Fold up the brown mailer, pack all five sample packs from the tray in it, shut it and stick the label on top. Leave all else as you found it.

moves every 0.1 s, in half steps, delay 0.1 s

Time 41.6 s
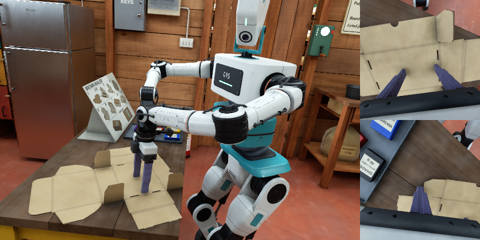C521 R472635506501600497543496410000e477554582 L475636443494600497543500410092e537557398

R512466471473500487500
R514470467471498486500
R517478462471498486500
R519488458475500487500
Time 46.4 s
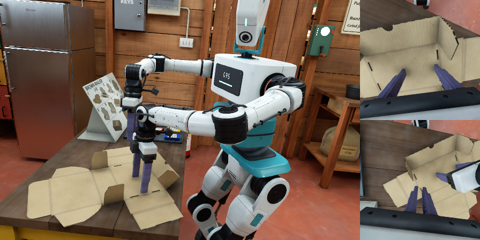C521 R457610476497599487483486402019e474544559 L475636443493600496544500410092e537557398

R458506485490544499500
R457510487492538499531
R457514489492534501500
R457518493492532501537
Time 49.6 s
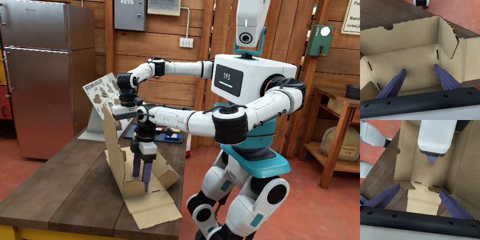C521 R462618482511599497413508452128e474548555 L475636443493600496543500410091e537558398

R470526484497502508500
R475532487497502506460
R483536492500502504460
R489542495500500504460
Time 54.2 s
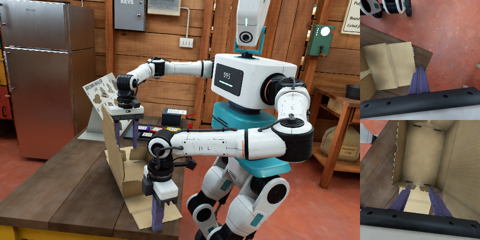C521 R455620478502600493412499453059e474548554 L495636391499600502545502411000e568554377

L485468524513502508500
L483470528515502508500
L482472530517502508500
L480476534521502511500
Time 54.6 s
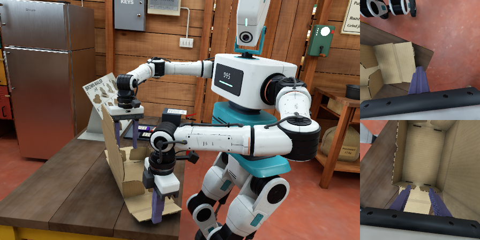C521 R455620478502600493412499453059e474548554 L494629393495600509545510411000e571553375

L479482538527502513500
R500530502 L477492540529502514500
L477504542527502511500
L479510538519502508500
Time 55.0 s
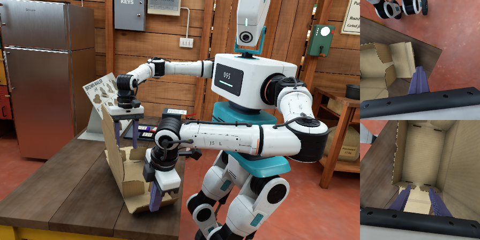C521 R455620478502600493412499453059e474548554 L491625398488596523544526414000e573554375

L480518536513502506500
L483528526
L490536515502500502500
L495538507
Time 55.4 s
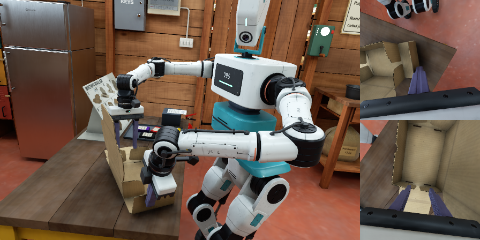C521 R455620478502600493412499453059e474548554 L488628405484593533541537417000e572557376

L498532504e496504502
L493504507
L490476513
L487462521498500498500
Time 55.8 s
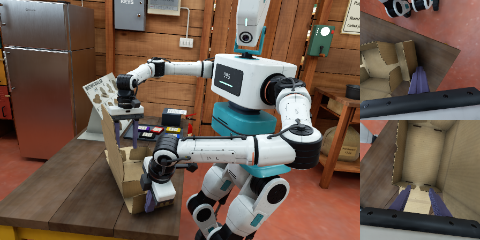C521 R455620478502600493412499453059e474548554 L487632406483593533541537417000e572558376

L485462524498500498514
L483466526498500498510
L485472526496500498530
L485482522
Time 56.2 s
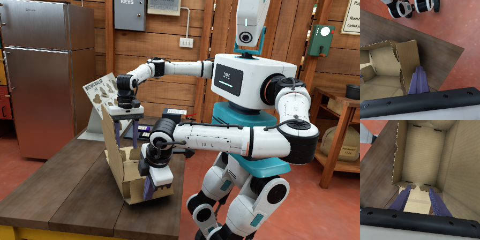C521 R455620478502600493412499453059e474548554 L485623411485594531542535416000e568554377

L485488522500502500540
L485488522
R500532502502500498487 L485488526500500500540
R500536504 L485494528500500500522
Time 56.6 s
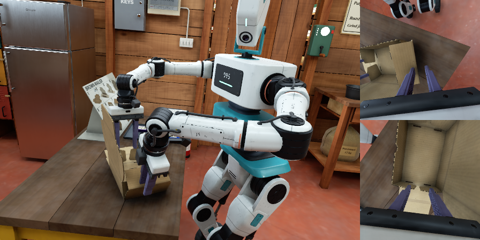C521 R455620478502600493412499453059e474548554 L483620415485594531542534416043e566554377

R500540504 L485500526
R500542504502500496500 L488504515
hold
hold
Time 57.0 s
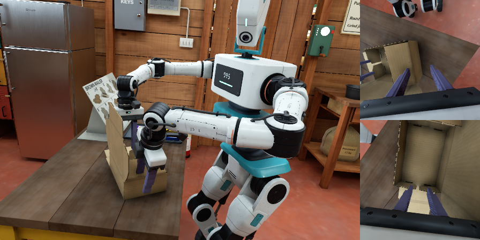C521 R455621478502600493412499453043e474548554 L480619421485594530542534416065e562554379

hold
hold
L494516503508498503494
L489526511513498506483
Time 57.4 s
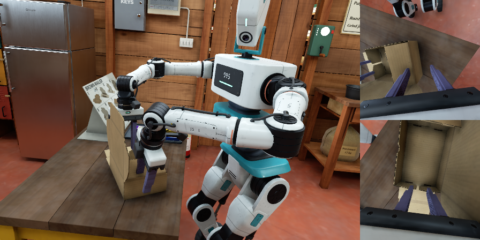C521 R455621478502600493412499453043e474548554 L480619421484594531541535416064e563555379

L484520518512500503500
L483512524504500500479e487504507
L483508524e481496508
L483506522496500498500e477492509
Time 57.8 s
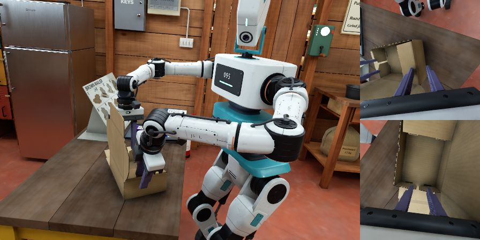C521 R455621478502600493412499453043e474548554 L478620425481590538540543419037e563556379

L488514519483500490500
L493522511468500482500
L496530503460500479500
L496532500462500481495
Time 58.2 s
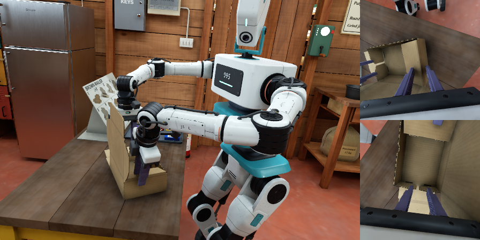C521 R455621478502600493412499453043e474548554 L476622429489597523543526414037e551552385

L496534498468500484500
L498536496473500487500
L498534496485500492500
L498528496494500497486
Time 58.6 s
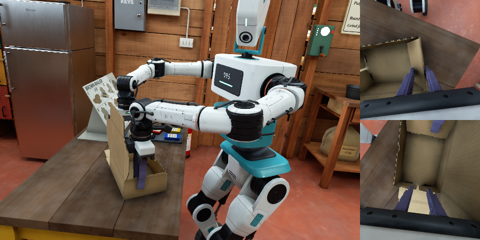C521 R455621478503600493412499453043e474548554 L476629429499600501545501410033e541552393

L501518492
L501510490500500500490
L504508484500500498490
L507504479500500498490
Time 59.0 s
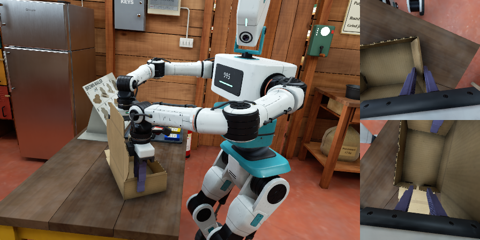C521 R455621478503600493412499453043e474548555 L477630428500600500545500411021e542553392

L507502479500500498490
L504502484500500498491
L503502488498500498491
L501502490498500498491
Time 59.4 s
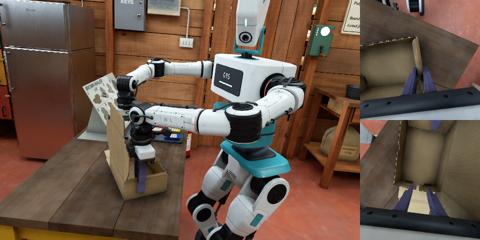C521 R455621478503600492412499453045e474548554 L477631426500600501545501411017e543553391

L501502490498500498492
L501502490498500498492
L501502490498500498493
L501502492
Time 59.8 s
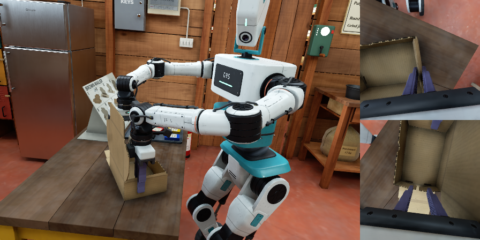C521 R455621478503600492412499453045e474548554 L477631426500600500545500411014e543553391

hold
hold
hold
hold
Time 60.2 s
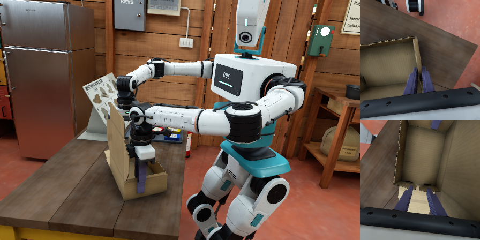C521 R455621478502600492412499453044e474548554 L477631426500600500545500411012e543553391

hold
hold
hold
L501502494500500500490
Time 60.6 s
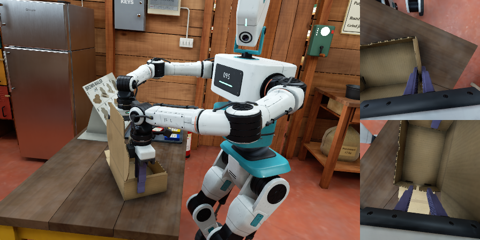C521 R455621478502600492412499453044e474548554 L478631426500600500545500411011e543553391

R504506502
R508462499
R526438481490498501488
R548448453467496508500 L500500498
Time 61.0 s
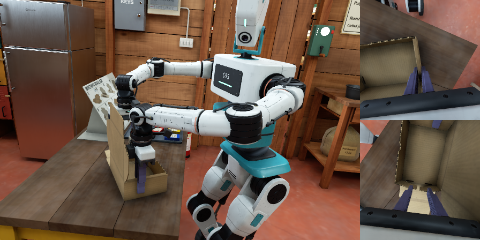C521 R457616477503600492412499453046e474545556 L478631425500600500545500411009e544553391

R566476437454494511473
R577492431450492510500
R582494425448492510485
R582494425446492510500
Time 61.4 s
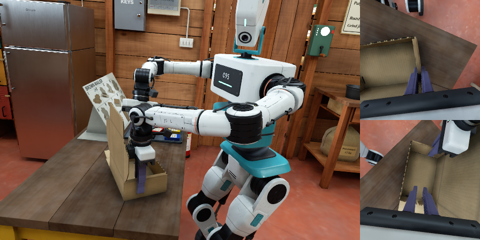C521 R471611463496591460415475453010e474550566 L478631425500600500545500411008e544553391

R578498423453494508494
R572508420467496506500
R559518425480496502500
R540522434
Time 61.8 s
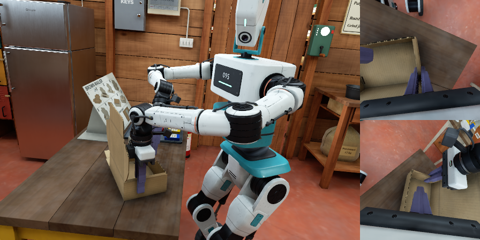C521 R486611448493576436419458459000e475558565 L478631425500600500545500411008e543553391

R524520449e506514446
R516516464
R511514479
R505516493
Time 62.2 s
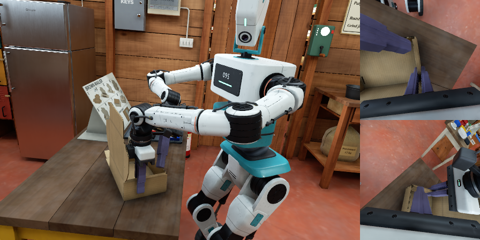C521 R493615435494574433419457460000e476563553 L478631425500600500545500411008e543552391

R500518500
R498520500
R498522500
R500526502
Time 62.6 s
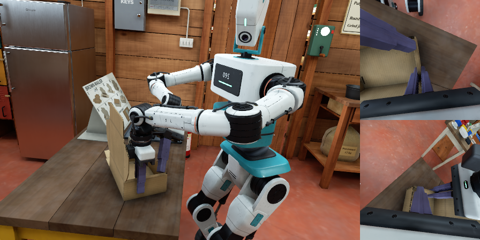C521 R494618435494574433419456460000e477565552 L477631425500600500545500411008e543552391

R498534504
R497540506
R497544508
hold
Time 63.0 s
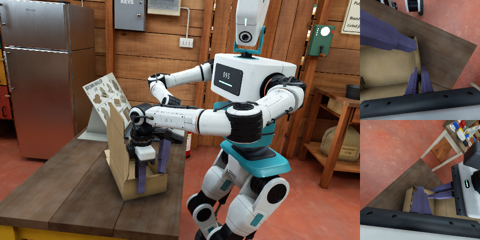C521 R494619434494571430420455461000e477567554 L478631425500600500545500411008e544553391

hold
R495546507 L500504502500500498508
R495550507 L500508502
L500512500
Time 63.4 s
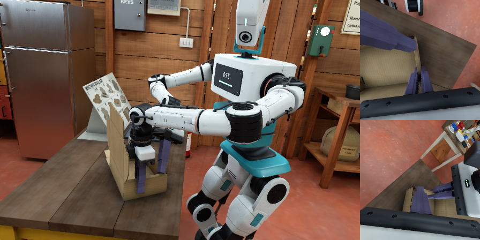C521 R494619434494570429419455462000e477568554 L478631425500600500545500411008e543553391

R497550508512502501500 L500516500502500500500
R497550508 L500516500
hold
hold
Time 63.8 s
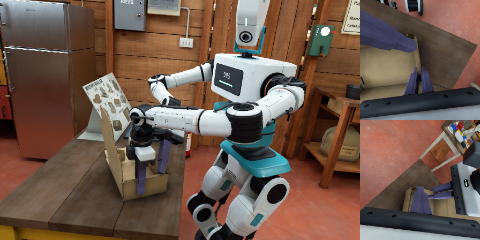C521 R494619434494570428420454462000e478568555 L478631425499600500545500411009e544553391

hold
hold
hold
R497558510
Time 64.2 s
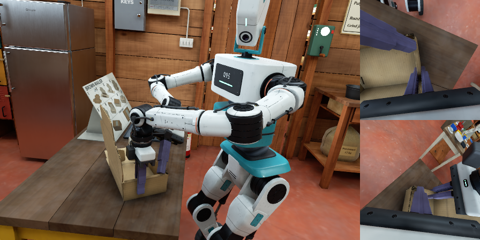C521 R494619434494570428420454462000e478568555 L478632425499600500545500411009e544553391

R497564510 L500514500
R497566510
L500516502
hold
